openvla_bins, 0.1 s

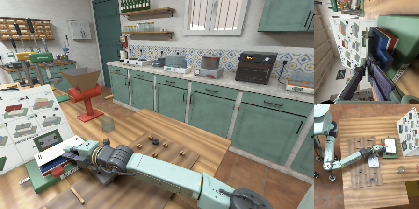R -338 177 566, -91 1 41, 16 92 34, 2. Base. Camera 1368, 0 -90 -43

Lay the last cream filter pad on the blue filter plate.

128 128 128 128 128 128 1 128 128 128
